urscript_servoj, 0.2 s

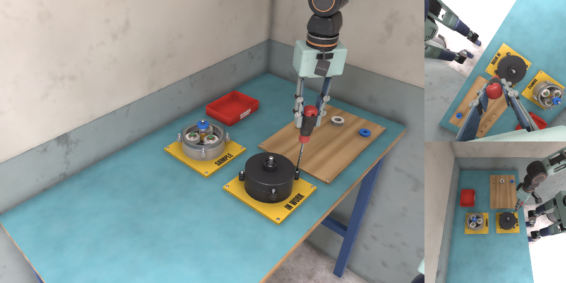R joints 15 11 21 113 -5 56 -131, 440 32 1093, 0 0 -100, 65 76 1, 32. Torso joints 417. Base. Camera 83 720 1583, 56 -57 -60, -72 -70 -1
servoj([0.2587, 0.1992, 0.3721, 1.9719, -0.0818, 0.9813, -2.2824])
rq_move(196)
set_torso([0.417])
set_base([0.000, 0.000, 0.0000])

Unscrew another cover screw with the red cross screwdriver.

servoj([0.2537, 0.2037, 0.3715, 1.9723, -0.0924, 0.9809, -2.2738])
rq_move(255)
